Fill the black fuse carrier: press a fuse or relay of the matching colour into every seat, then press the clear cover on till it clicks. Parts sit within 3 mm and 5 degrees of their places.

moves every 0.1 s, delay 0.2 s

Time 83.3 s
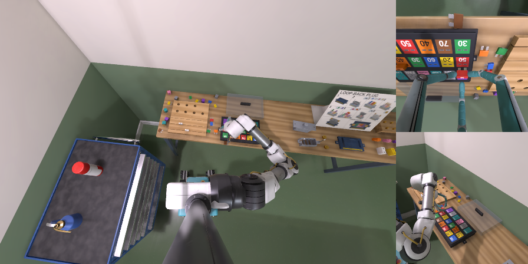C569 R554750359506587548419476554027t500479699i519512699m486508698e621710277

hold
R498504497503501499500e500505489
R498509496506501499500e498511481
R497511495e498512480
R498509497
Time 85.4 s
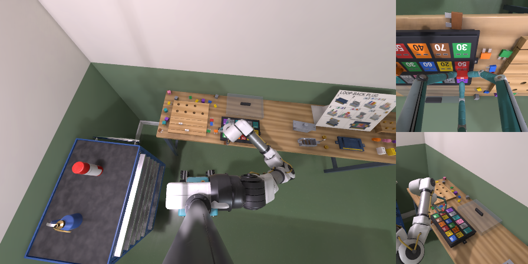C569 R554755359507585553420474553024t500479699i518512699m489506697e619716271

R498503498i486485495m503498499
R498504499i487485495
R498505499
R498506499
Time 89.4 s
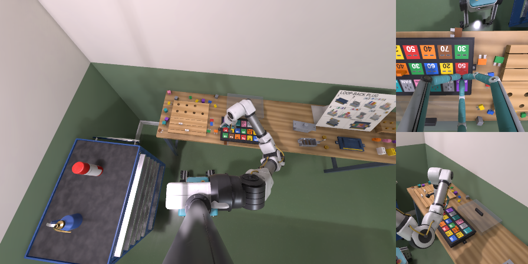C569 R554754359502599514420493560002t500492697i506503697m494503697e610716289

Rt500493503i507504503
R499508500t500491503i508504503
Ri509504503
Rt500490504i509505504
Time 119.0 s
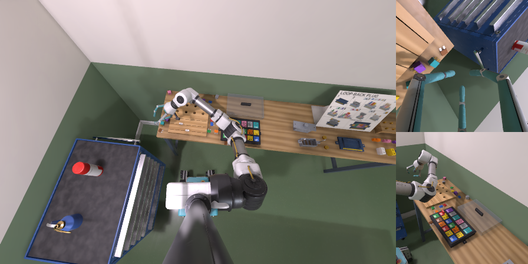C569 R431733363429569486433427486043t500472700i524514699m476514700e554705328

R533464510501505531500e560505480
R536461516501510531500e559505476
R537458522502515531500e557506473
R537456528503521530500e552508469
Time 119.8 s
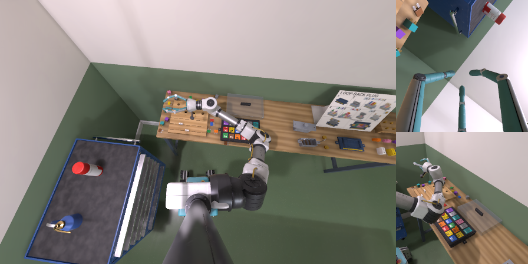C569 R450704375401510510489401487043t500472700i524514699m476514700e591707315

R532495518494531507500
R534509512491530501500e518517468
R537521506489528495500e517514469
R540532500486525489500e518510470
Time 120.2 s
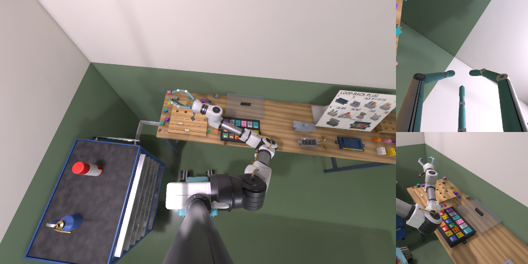C569 R462698385410498543499400493043t500472700i524514699m476514700e600711305

R544542494484521483500e520504473
R549550489481518478500e524495478
R556555485480514472500e528484484
R563554483479510469500e532473490
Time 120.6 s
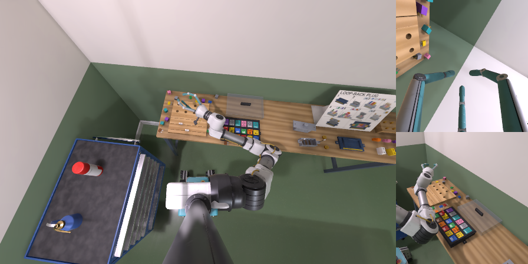C569 R476710387425516565488401510043t500472700i524514699m476514700e606715296

R569548482480505467500e535464495
R573539481481502467500e536457498
R574529480481500469500e535452499
R574519479482498471500e532450498
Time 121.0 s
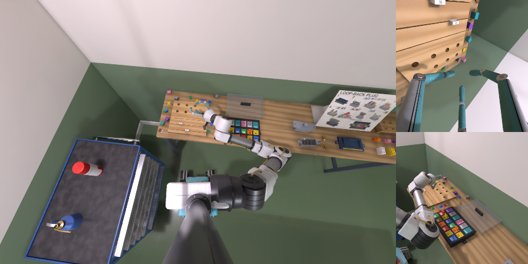C569 R498730382444552564459415533043t500472700i524514699m476514700e615709292

R573511476482498473500
R571505473482497475500
R567500469482496478500
R563496466482496480500
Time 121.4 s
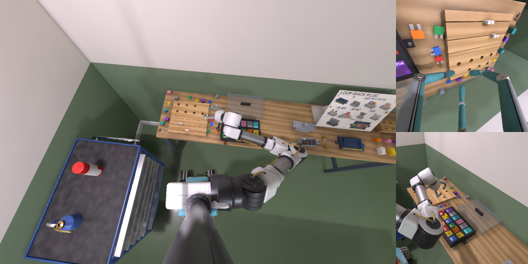C569 R527739373467581548433444548043t500472700i524514699m476514700e627690290

R557494463483495482500e521460485
R552491461484495484500e518463484
R547490460484495486500e516466483
R542489461485495488500e514471482
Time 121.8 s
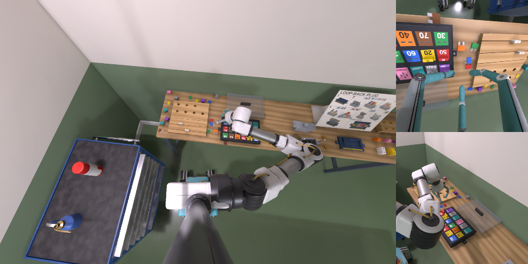C569 R546739363481593533422466552043t500472700i524514699m476514700e633680287

R537488462485495490500
R532488464487495492500
R527488467488496493500
R522488471490496494500
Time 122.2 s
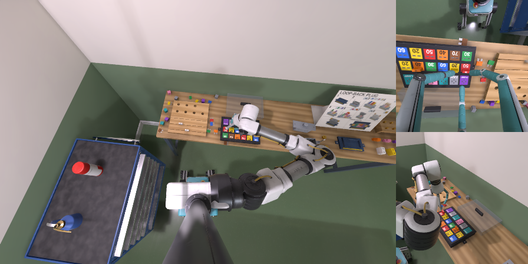C569 R562736347493599514415487552043t500472700i524514699m476514700e638669280

R518490474491497495500
R514491479492497496500
R510493483494498497500
R506494488496498498500
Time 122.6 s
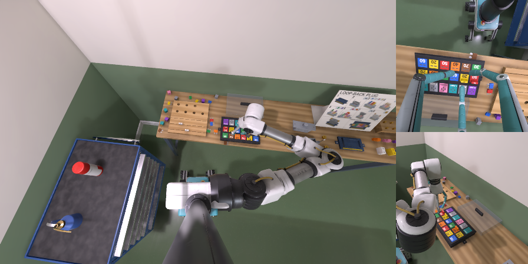C569 R569733339498600505413496549043t500472700i524514699m476514700e640666277

R503497492
R501498496
hold
hold
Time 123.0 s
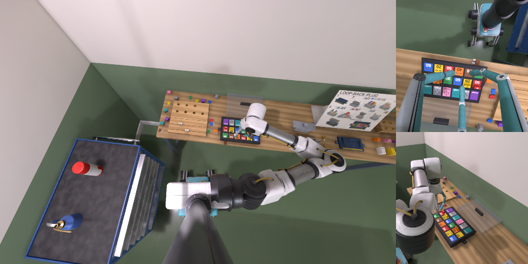C569 R571732335500600500412500548043t500472700i524514699m476514700e640664275

hold
hold
R498499499
R497498499
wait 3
R499499499
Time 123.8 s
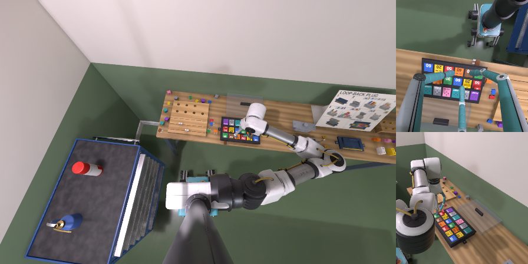C569 R571732335500600500412500548043t500472700i524514699m476514700e640664276

hold
R498499500
R489501502e499499505
R478502505501500500500
R458505510503501500500
R440508515504501500500
R425510519505501500500
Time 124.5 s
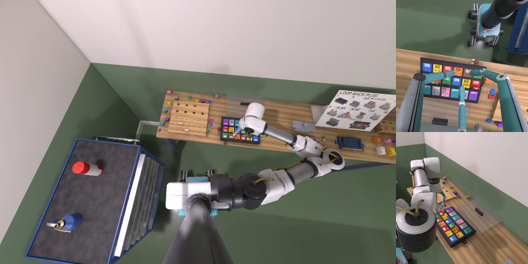C569 R569732336500600500412500548043t500472700i524514699m476514700e639665278

R418512521506501500500e454531567
R415512521506501500500
R415512521507501500500
R415511521507501500500
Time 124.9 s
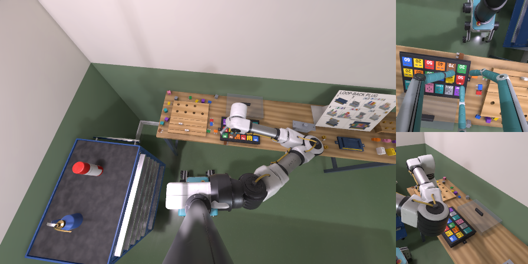C569 R544736343500600506413498549043t500472700i524514699m476514700e623676303

R415512520507501501500
R415512520506501501500
R415512520506501501500
R415512521506501500500
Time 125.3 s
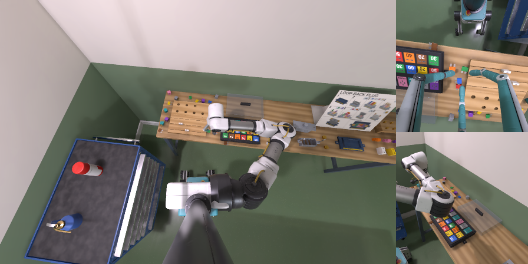C569 R521739350501599512413495549043t500472700i524514699m476514700e607683318

R415512521507501500500e425509529
R416512521507501500500
R416512521507501501500
R416511521507501501500
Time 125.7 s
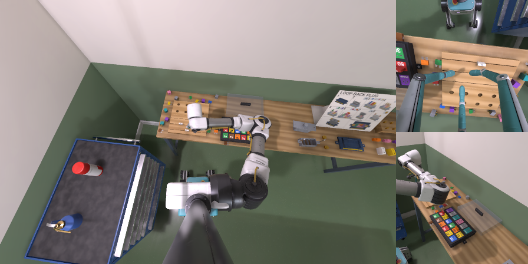C569 R490744358501598519414492550043t500472700i524514699m476514700e575688333

R416512521507501501500
R416512521507501501500
R416512521507500501500e421495498
R418512520506500501500e422493493
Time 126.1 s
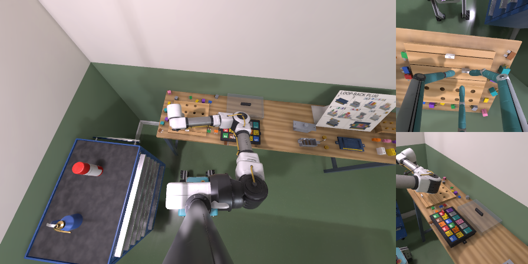C569 R467748365501597525415488551043t500472700i524514699m476514700e556689336

R422512520506500501500e424492488
R440515515505501501500e441496486
R460517510
R481514505503500501500
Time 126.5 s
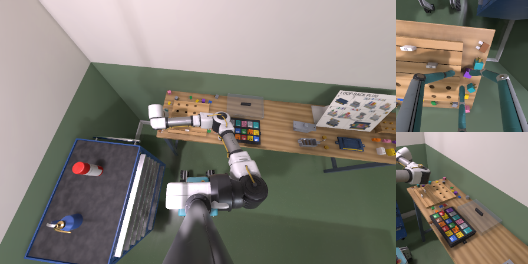C569 R441752372502595530415485550043t500472700i524514699m476514700e530687334

hold
hold
hold
hold
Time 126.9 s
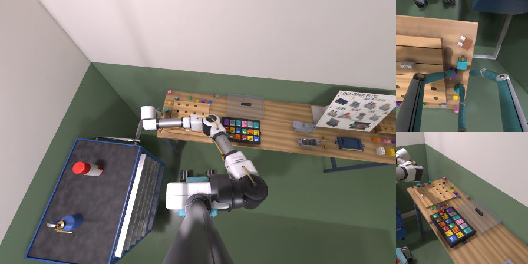C569 R431757376501594534415483550043t500472700i524514699m476514700e520688331

hold
hold
R501499499
hold
hold
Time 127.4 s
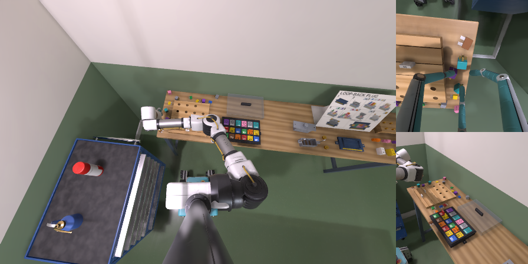C569 R431757376501594534415483550043t500472700i524514699m476514700e520688331

hold
R501506498500505500500
R501512498500509500500
R500519498500511500500
R500521499500509500500
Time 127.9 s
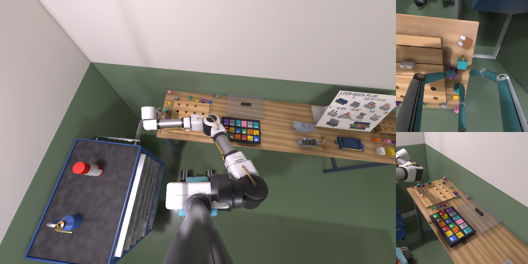C569 R431758376502594534416483552043t500472700i524514699m476514700e519689330

R499521499
R500519499
R500513499
R500507499
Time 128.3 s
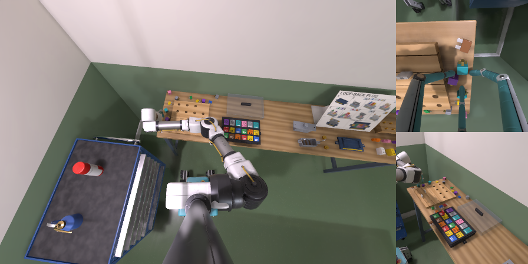C569 R432765376505594533422483560043t500472700i524514699m476514700e517692328

hold
hold
hold
Rt500503500i498499500m502498500
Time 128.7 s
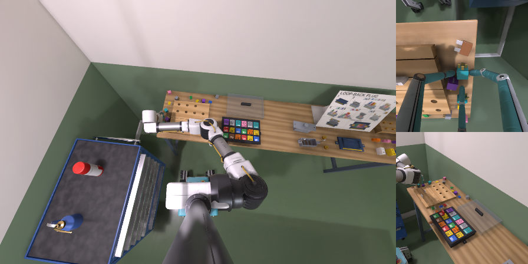C569 R432768376505594533422483560043t500472700i524514699m476514700e517693327

R500499500t500506500i496498500m504497500
Rm504497500
Rt500504500i496498500m505498500
Rt500501500i500500501m501500500
Rt500505499i495497499m505497499
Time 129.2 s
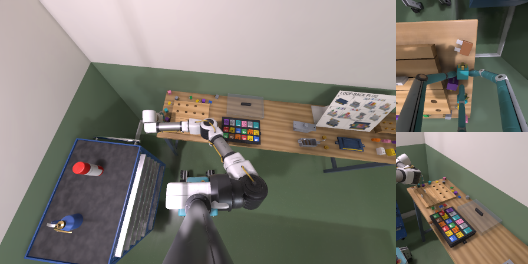C569 R432768376505594533422483560034t500478700i521512699m479512700e517693327

hold
Rt500506498i494496498m505497498
R500493499t500505499i495495498
R500484499t500504499i496495499m501500500
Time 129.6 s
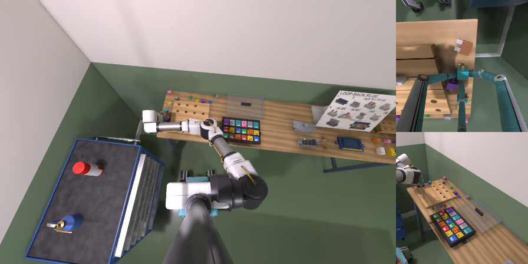C569 R432768376505594533422483560028t500480700i519513699m485509699e517693327

R503469499500499500500
R509455499499497501500e516481515
R522448500498491502500t500503499i497495499m499500500
R540451501497483503500t500502500i498496499
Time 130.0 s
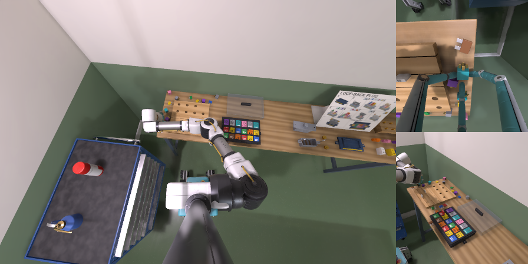C569 R432764376505594533422483560026t500481699i519513700m486508698e518692328

R559465502497476504500m498501501
R574481503497470505500i498497499
R582495503498466507500t500502499
R586504502499464507500m499501500e619502492
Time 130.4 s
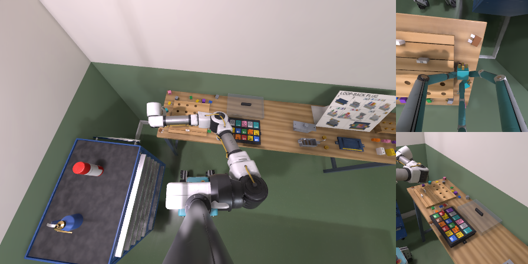C569 R445748376495595531412481544028t500480700i520512700m485509699e543687336

R587508502501464508500e617499480
R586509502503464508500e612496470
R586510502505464509500t500503499i495496498m502499499e606494460
R585511502506464510500t500504499i494495498m503498499e598491452
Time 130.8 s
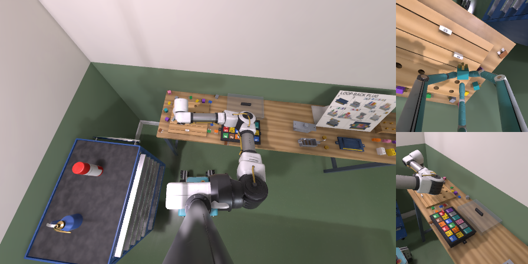C569 R471749377476594525404473506029t500480699i520512700m483510699e580687331

R585511502508465510500t500505499m503498499e589487447
R584511503510466511500e578484445
R584512503512467511500i496495499
R582511503513468512500t500504499
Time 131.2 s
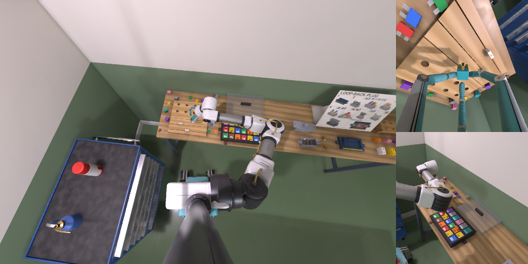C569 R493752377459589519411465471026t500481699i519513699m486508698e603685320

R580510503515470512500t500502499i498496499m498501500
R575510502515472512500t500502500m498501501
R564510502514476511500t500502500m498501501
R546512501511483508500t500504499i495495498m501499500
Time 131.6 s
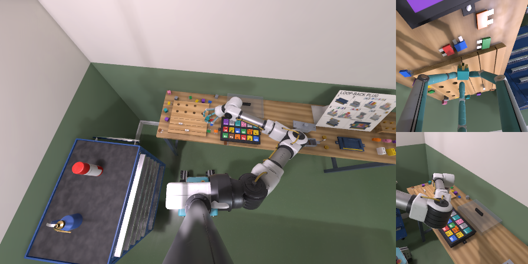C569 R519756378442581512432461438026t500481699i520513700m486508698e623680303

R529512500507489505500t500504499i496496499m501499500
R519510498t500503499i497496499
R514506497501498499500i498497499m499501500
R509500498500499495500m498501500
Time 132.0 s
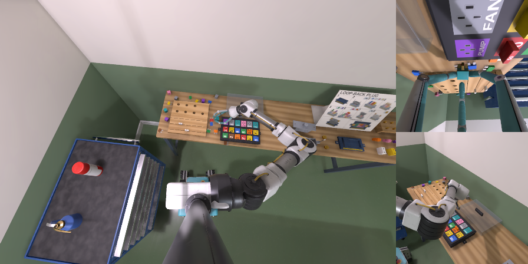C569 R537760378431572508453464419027t500481700i520512699m486508699e628681294

R504495498499500491500t500502499e500491505
R500490499498500486500e498487510
R499487499498500481500t500504499i496494499m502499500
R500484499497500476500m503499499
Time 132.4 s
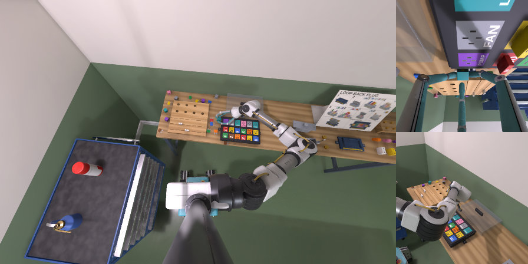C569 R540761378434574508453466419028t500481699i519513699m484509699e628680294

R501484498497500472500i496493498
R503486499497500470500i496494498
R504489499498500474500i497495499m500500501
R504493500499500483500t500503499
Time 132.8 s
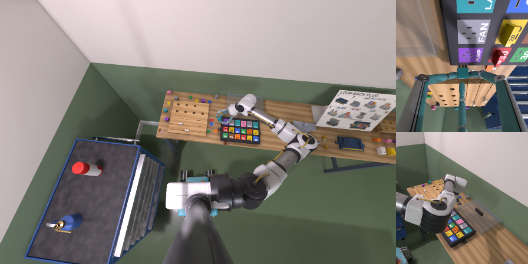C569 R542758378453588505446476420026t500481699i519513699m486508698e626675300

R501492499m499500500
R498487499t500502500i497496499
R507482497500500501500i498496499m498501500
R528482492500500505500
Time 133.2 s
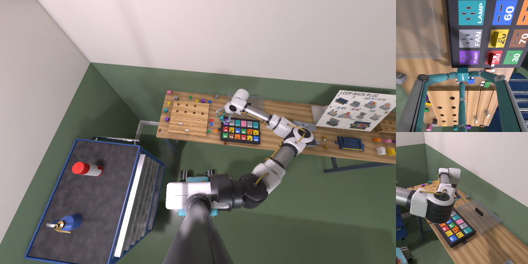C569 R545756378474597503441487420026t500481699i520513700m486508699e623673306

R552485487501500509500i498497499e534485456
R569487483501500513500t500502499
R574489482502500514500m499501500
R569491484501500513500
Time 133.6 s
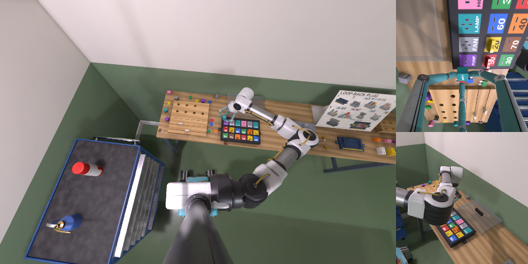C569 R555750375469595503442484420028t500480700i520512700m484509699e631668295

R554497487501500509500t500504500i495496499m502499500
R533505492t500504499i494495498m503498499
R515510495500500502500
R504508498i496496499
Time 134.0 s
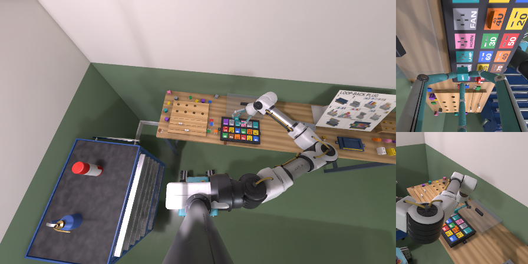C569 R573748371457590505445478420028t500480700i520512700m484509699e637666283

R501503499500500500500t500503499i497496499m499501501
R499500499i498496499m498501501
hold
Rt500502499i498497499
